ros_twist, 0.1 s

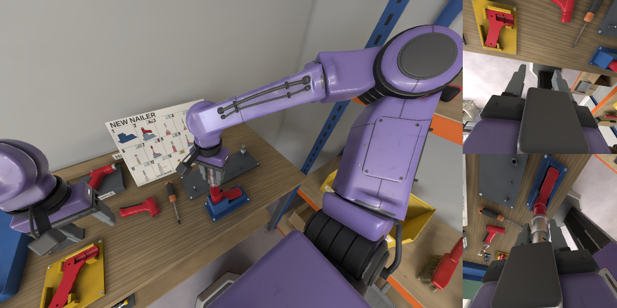R 384 -160 222, 0 0 -100, -84 -54 0, 39. L 399 143 252, 2 1 -100, -6 -100 -1, 56. Base. Head -34 46. Camera 116 -45 621, 57 -39 -72, -57 -82 0

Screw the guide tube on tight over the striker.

right_twist: {linear: {x: 0.000, y: 0.000, z: 0.000}, angular: {x: 0.00, y: 0.00, z: 2.20}}
right_gripper: {position: 0.039}
left_twist: {linear: {x: 0.000, y: 0.000, z: 0.000}, angular: {x: 0.00, y: 0.00, z: 0.00}}
left_gripper: {position: 0.056}
cmd_vel: {linear: {x: 0.000, y: 0.000}, angular: {z: 0.00}}
head: {pan: 0.00, tilt: 0.00}
